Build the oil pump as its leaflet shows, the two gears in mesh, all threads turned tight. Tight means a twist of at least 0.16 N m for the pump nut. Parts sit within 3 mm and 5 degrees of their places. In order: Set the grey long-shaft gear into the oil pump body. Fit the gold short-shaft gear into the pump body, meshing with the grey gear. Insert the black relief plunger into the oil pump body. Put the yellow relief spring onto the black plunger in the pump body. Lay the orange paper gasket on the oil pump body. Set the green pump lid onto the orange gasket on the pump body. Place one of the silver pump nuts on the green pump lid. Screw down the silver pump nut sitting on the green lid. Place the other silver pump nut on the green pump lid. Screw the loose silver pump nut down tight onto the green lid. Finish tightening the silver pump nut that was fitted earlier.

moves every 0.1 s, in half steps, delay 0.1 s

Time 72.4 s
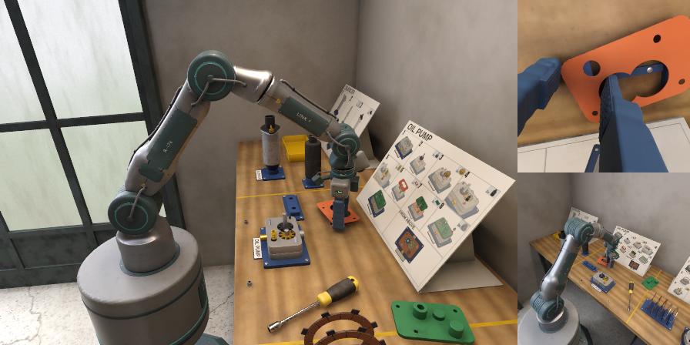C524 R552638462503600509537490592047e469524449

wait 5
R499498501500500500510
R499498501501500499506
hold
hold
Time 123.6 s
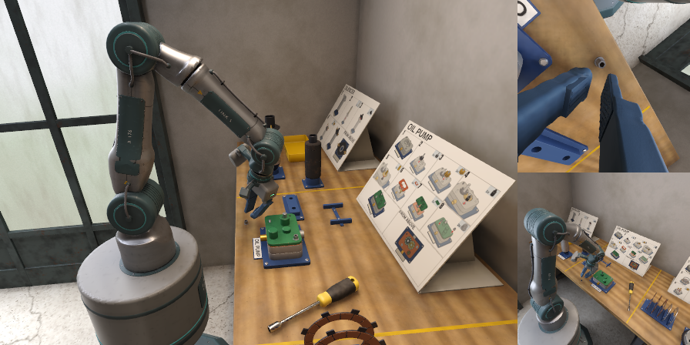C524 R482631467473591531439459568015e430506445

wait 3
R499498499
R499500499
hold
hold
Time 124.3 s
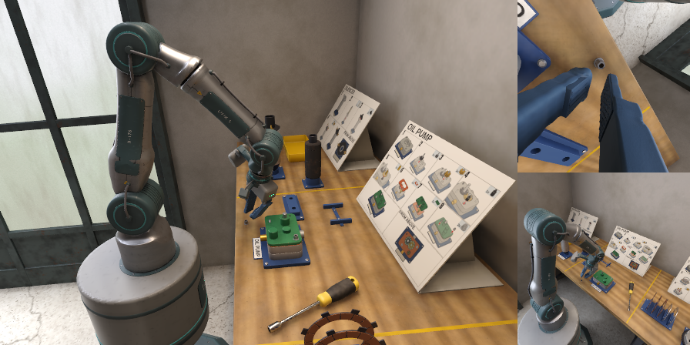C524 R482631467473591531439459568015e430506445

hold
R494504503500482500500
R491510505500462500500
R487518510500444500500
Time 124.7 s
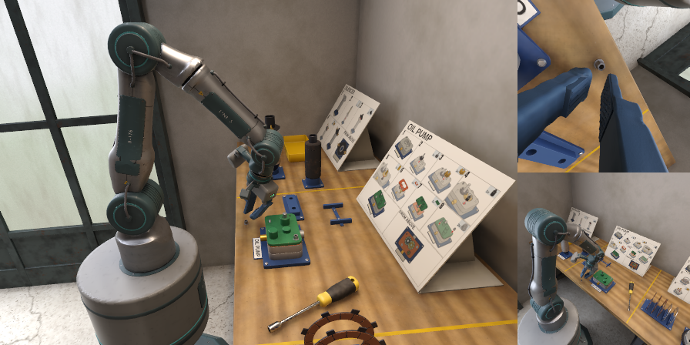C524 R481632467470591527432459560015e433507446

R484520509499436499500
R486516508499444499500
R490510504500460500500
R493504501500478500500
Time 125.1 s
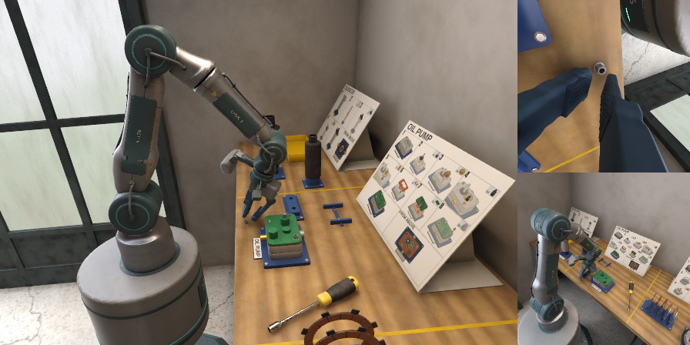C524 R479636469462591514414460531015e438508449

hold
hold
hold
hold
R497500497
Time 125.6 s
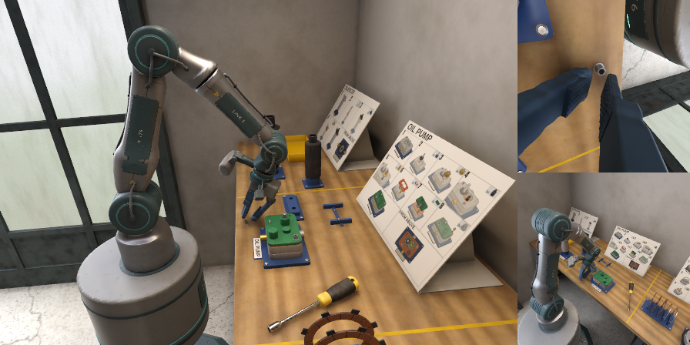C524 R479636469462591513413460528015e438508449

R493502493500498500500
R490504490
R490504490500498500500
hold
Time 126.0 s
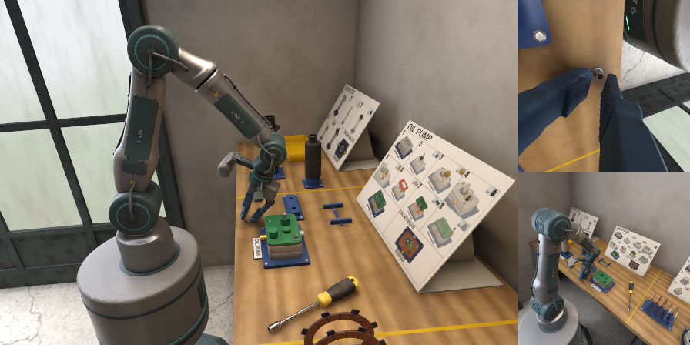C524 R477637467461591512413459527015e438508449

R496502498
R497504500
R496506501
R496504501
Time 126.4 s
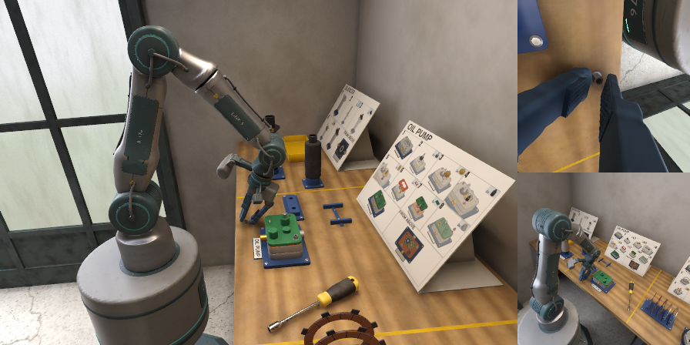C524 R477638467461591512413459527015e438509449

R496502501
R497502500
R497504500
R494504500
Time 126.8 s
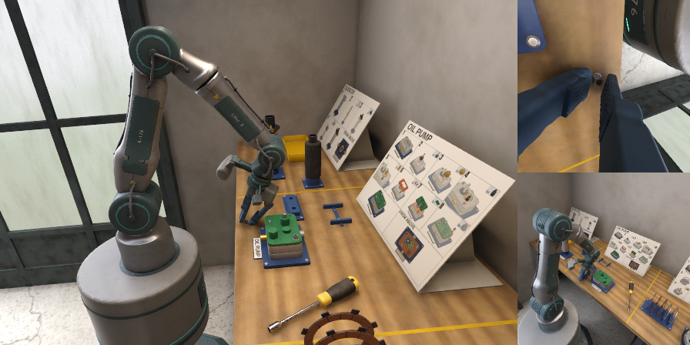C524 R477639467461591512413460527015e439509449

R494504500
R494504500
R497498500500500500495
hold
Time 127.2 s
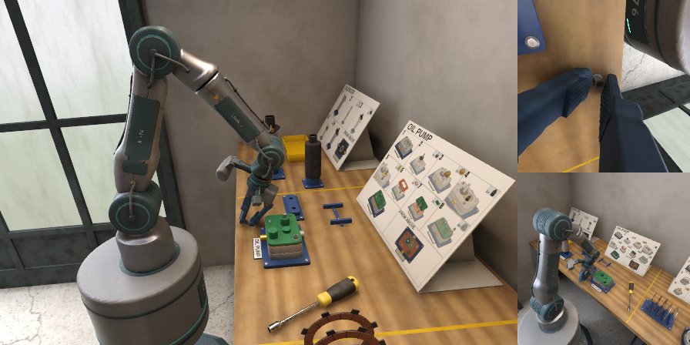C524 R476639467462592512412460527014e439509449

hold
hold
hold
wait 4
R500498500500500500503
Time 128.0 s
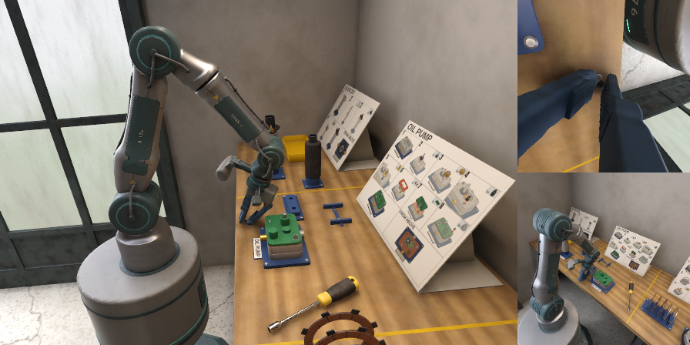C524 R476639467462592512412460527010e439509449

R500498500500500500503
R499498499500500500495
hold
R497498500
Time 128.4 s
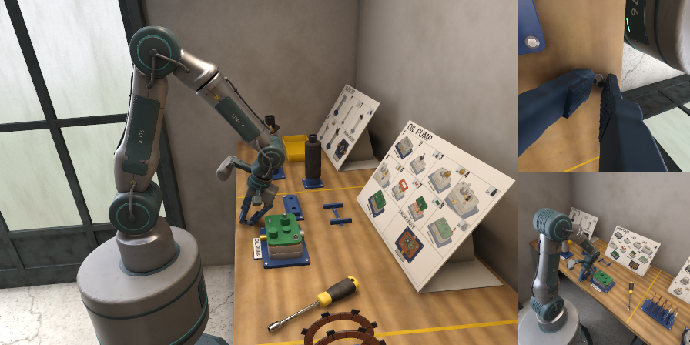C524 R476639467461591512413460527010e439509449

hold
hold
hold
R500498500
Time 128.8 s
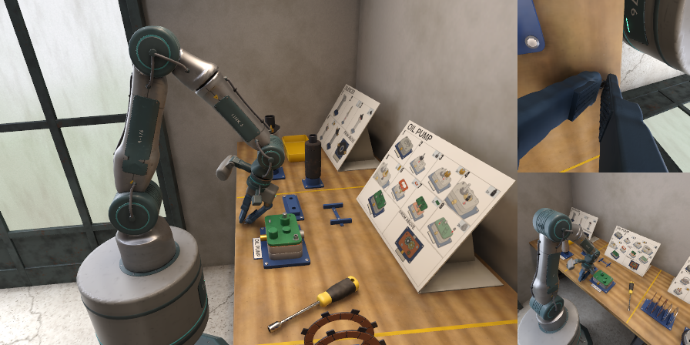C524 R476639467461591512413460527005e439509449

hold
hold
R497500500
R497498500
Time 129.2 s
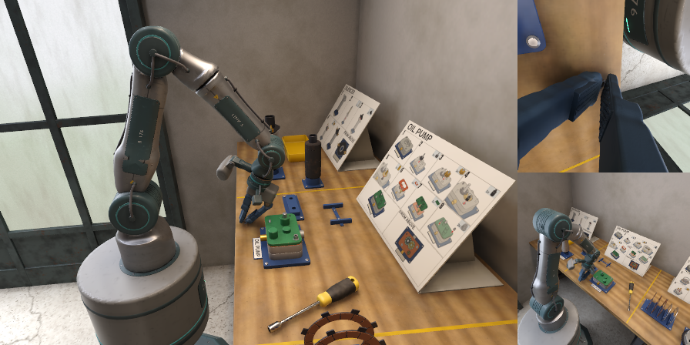C524 R476639467461591512413460527004e439509449

hold
hold
hold
hold
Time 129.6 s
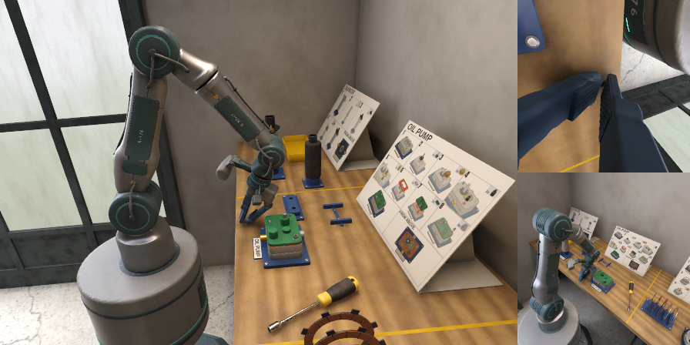C524 R476639467461591512413460527006e439509449

R500498500500500500509
hold
hold
hold
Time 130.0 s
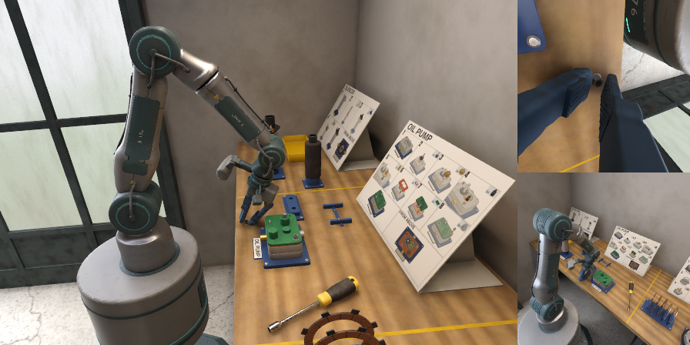C524 R477639467461591512413459527015e439509449

R499494501
R503486506
R507480507
R508478509
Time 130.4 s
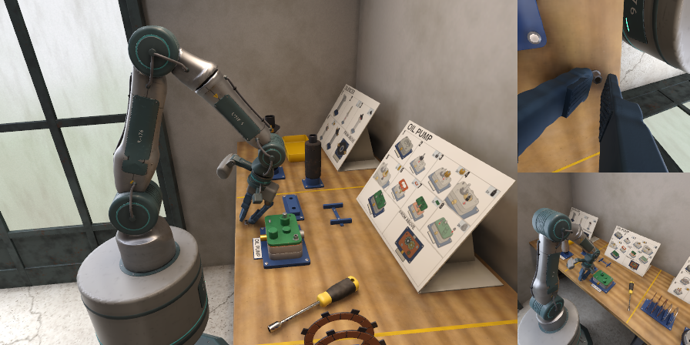C524 R477637468461591512413460527015e438508449

R505482506
hold
hold
hold
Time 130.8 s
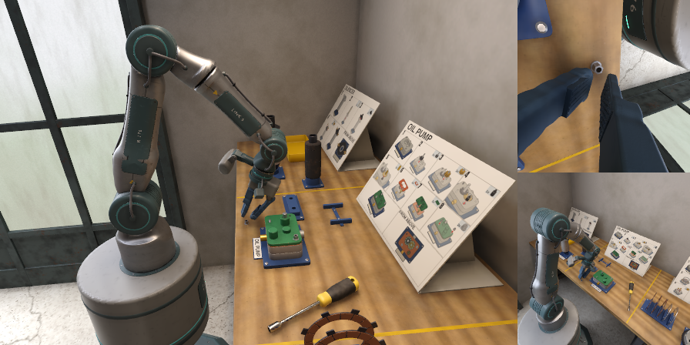C524 R478635469461591512413460527015e437508449

R494482497
R492466494
R500462497
R513474505
R517500506
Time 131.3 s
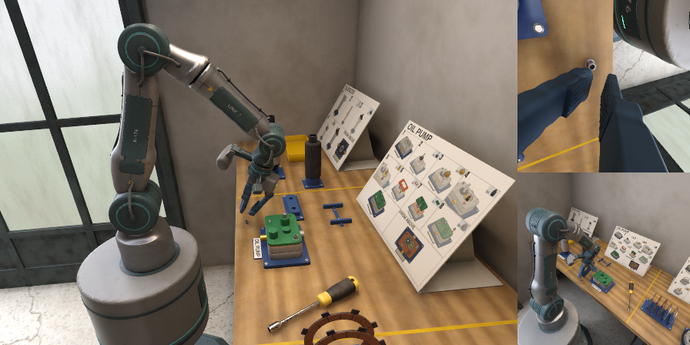C524 R478629468462592512412460527015e433507449

R510524505
R497534500
R489530497
R487518495
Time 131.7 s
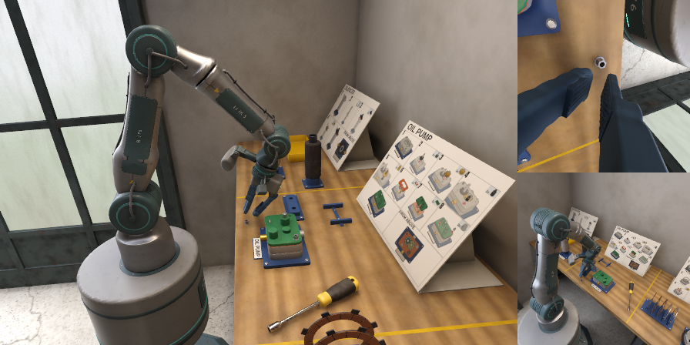C524 R480634469461591512413459527015e438508450

hold
hold
hold
R499498499
R495500494500498500500
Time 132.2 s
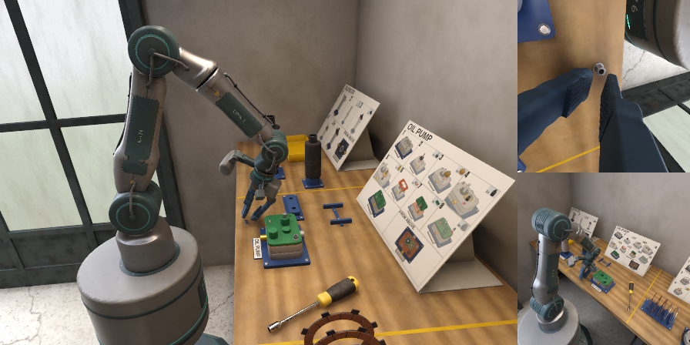C524 R479636469461591512413460527015e438509449

R493502490500496500500
R493504490500496500500
R493504493
R493504496500498500500
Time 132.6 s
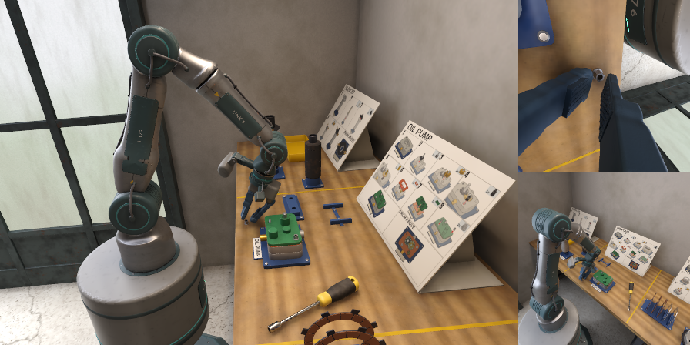C524 R478637467461591511412459525015e438509449

R496504498
R496504501
R496504501
R494502500
